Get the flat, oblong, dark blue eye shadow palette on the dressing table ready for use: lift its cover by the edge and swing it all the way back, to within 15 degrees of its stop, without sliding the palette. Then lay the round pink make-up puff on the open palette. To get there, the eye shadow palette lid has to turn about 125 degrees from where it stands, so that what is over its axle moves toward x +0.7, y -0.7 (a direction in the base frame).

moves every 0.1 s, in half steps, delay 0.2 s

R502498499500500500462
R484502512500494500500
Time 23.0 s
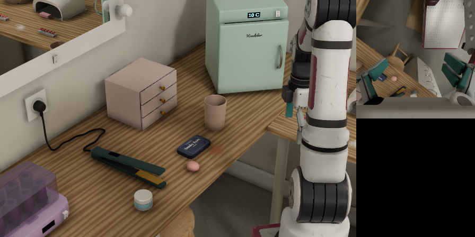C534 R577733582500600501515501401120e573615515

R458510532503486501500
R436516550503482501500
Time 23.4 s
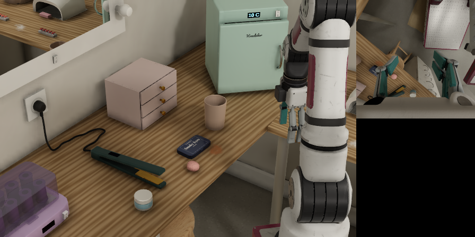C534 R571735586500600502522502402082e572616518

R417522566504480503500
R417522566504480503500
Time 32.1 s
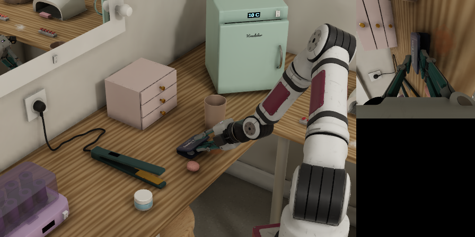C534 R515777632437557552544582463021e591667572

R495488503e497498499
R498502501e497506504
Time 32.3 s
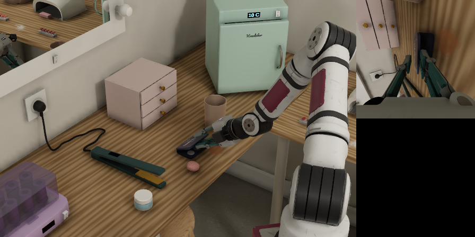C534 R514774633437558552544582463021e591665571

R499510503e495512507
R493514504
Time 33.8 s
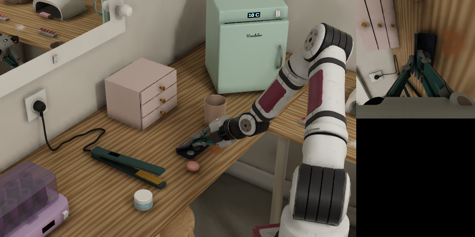C534 R513776634437558552544582463005e589667573

R490482507478500473500
R490482507478502473500
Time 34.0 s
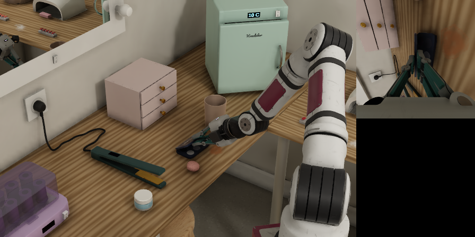C534 R512775635439562549548578461005e587664572

R489484510478500473500
R489484510478500473500
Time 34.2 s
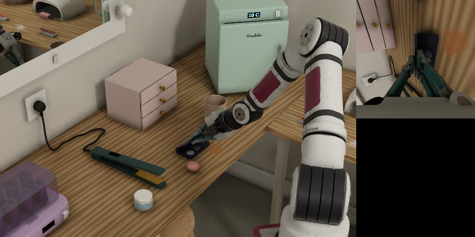C534 R511774636444570545554572456005e584662571

R489486510478500473500
R487486511479500472500
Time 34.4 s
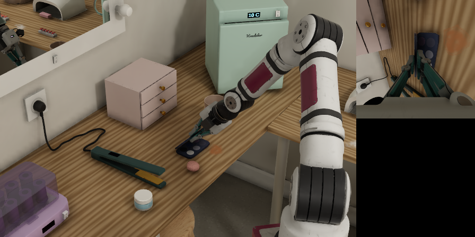C534 R510773637452579539561562450005e581660570

R488488513479500472500
R487490511478500473500
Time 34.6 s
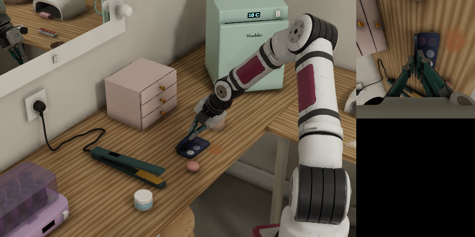C534 R508771638461586532567551445005e577660571

R487490511478502473500
R486492512478500473500
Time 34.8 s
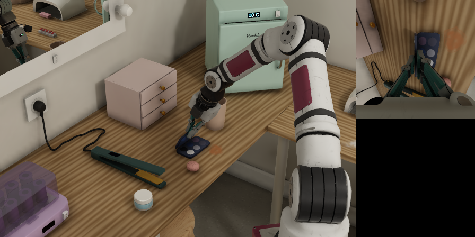C534 R507770640470592525571539442005e572661572

R486494512478500473500
R486494512479500472500
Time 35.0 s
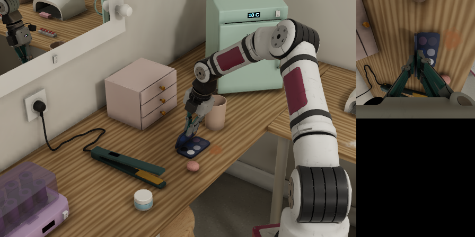C534 R505770641480597517574526439005e567665573

R484496512480500474500
R486496512480500474500
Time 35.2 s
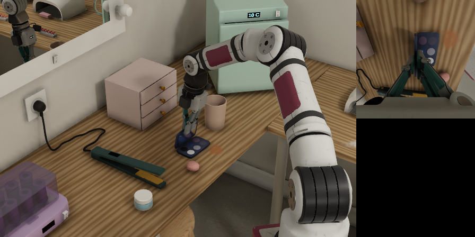C534 R504770642490599508577513437005e559670575

R492496506487500482500
R496496502494500492500
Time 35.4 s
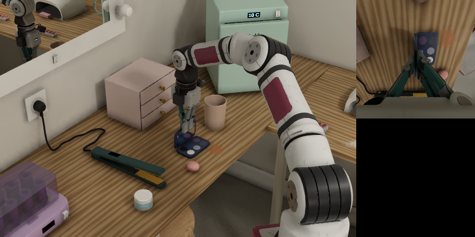C534 R502769644500600500577501437005e551678577

hold
hold
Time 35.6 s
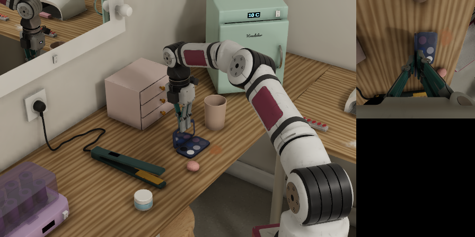C534 R500770644507600494577491437005e543686577

R501496497500500500518
hold
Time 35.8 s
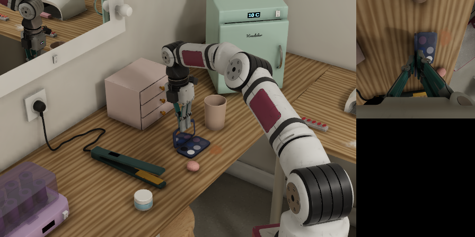C534 R500769645508599493577490437005e542688577

hold
hold
